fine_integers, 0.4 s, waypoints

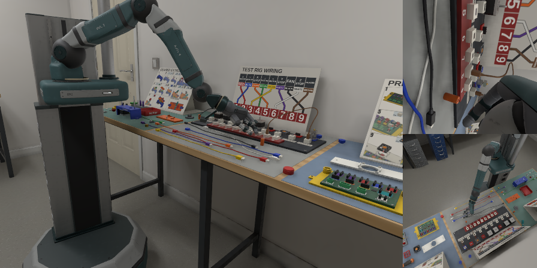R 554 510 63, 81 7 -58, -9 100 0, 7, tips 15 31 124, 15 63 125, 6 43 74. Base. Camera 1161 -153 297, -78 56 -27, 57 82 3
55418,50972,6324,-990,21873,496,748,1508,3080,12418,1527,6309,12538,643,4349,7418,0,0,0

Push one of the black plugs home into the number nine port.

55344,51398,5914,-1077,21784,558,782,1502,3010,12406,1547,6300,12534,638,4353,7433,-6,0,-2
